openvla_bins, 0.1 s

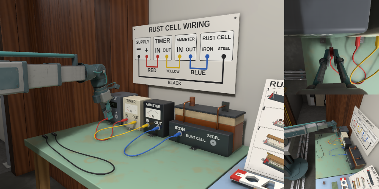R -165 105 1129, 20 91 36, 74 11 -67, 11. Camera 1141, 0 -99 -16

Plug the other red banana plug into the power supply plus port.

128 128 128 128 129 128 0
